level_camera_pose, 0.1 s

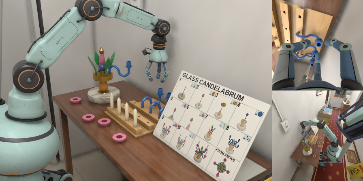R 100 509 1409, -4 100 -2, 95 5 29, 46, tips 0 -31 146, 27 15 146, -27 16 147. Base. Camera 669, 0 38 93, 100 1 0
R525627602496600498595505529046t500500500i500500500m500500500 B500500500

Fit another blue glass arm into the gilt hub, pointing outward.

R529631600497600497593504537046
